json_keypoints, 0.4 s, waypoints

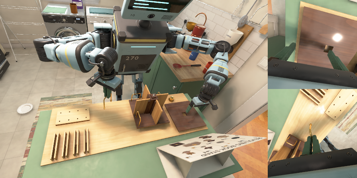R 445 -266 266, 1 0 -100, -68 -74 0, 5. L 497 329 71, 0 0 -100, -1 -100 0, 104. Base. Camera 880 -309 749, -66 27 -70, 25 96 13
{"right": {"points": [444.4, -265.2, 385.7, 453.4, -256.6, 265.7, 436.8, -274.8, 265.7]}, "left": {"points": [496.6, 328.7, 191.0, 496.2, 266.7, 71.1, 496.9, 390.6, 71.0]}, "base": [0.0, 0.0, 0.000]}

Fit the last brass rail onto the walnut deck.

{"right": {"points": [482.5, -122.0, 416.6, 492.2, -116.6, 296.7, 475.4, -127.5, 296.5]}, "left": {"points": [496.5, 328.7, 191.6, 496.2, 266.6, 71.7, 496.9, 390.5, 71.6]}, "base": [-0.1, 0.0, 0.000]}
